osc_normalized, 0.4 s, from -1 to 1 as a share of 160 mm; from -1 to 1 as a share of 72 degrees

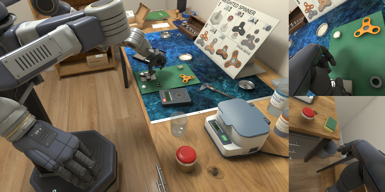R 267 -471 186, 0 0 -100, 94 -34 0, 96, tips 15 -12 123, 21 106 124, 4 106 125, -13 107 122, -28 104 102. L 538 98 39, -1 1 -100, -80 -61 0, 17, tips 17 -24 107, 17 -69 108, 7 -44 74, -9 -40 66, -21 -39 60. Base. Camera 429 -732 594, 3 76 -65, 100 -9 -5

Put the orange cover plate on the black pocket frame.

[0.000, 0.000, 0.000, 0.000, 0.000, 0.000, -1.00, 0.000, 0.000, 0.000, 0.000, 0.000, 0.000, 0.000, 0.000, 0.000, 0.000, 0.000, 0.000, 0.000, 0.000, 0.000, 0.530, -0.121, -0.006, -0.004, 0.000, -0.037, 0.64, 0.000, 0.000, 0.000, 0.000, 0.000, 0.000, 0.000, 0.000, 0.000, 0.000, 0.000, 0.000, 0.000, 0.000, 0.000, 0.000, 0.000, 0.000]
